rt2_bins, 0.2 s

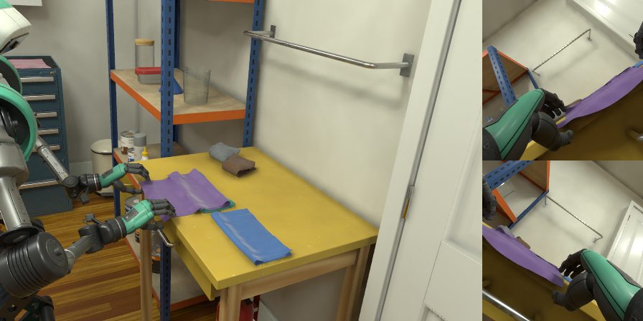R 449 -130 860, 85 12 -51, 51 7 86, 38, tips 15 20 124, 21 73 125, 4 73 126, -13 74 121, -27 76 110. L 458 104 864, 86 -12 -49, -49 7 -87, 38, tips 15 -20 124, 21 -73 125, 4 -73 125, -12 -74 122, -28 -76 109. Base. Camera 63 -1183 1515, 48 79 -38, 87 -49 7

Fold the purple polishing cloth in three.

0 133 128 128 128 128 128 153 128 128 128 128 128 128 128 128 128 128 128 128 128 128 128 133 128 128 128 128 128 152 128 128 128 128 128 128 128 128 128 128 128 128 128 128 128 128 128 128
